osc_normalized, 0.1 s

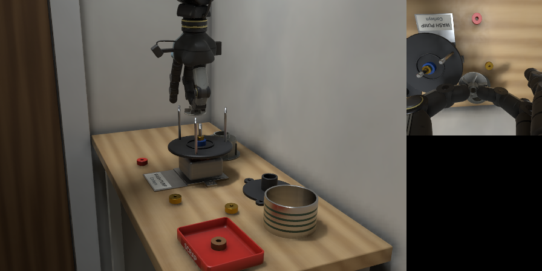R 675 26 143, 2 4 -100, 34 94 5, 10, tips 0 -19 158, 30 95 176, 0 14 160, -30 97 176. Camera 51 -839 409, 57 76 -31, 80 -60 0

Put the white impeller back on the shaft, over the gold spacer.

[-0.066, -0.116, 0.063, 0.000, 0.000, 0.000, 1.00, 0.000, 0.000, 0.000, 0.000, 0.000, 0.000, 0.000, 0.000, 0.000, 0.000, 0.000, 0.000]
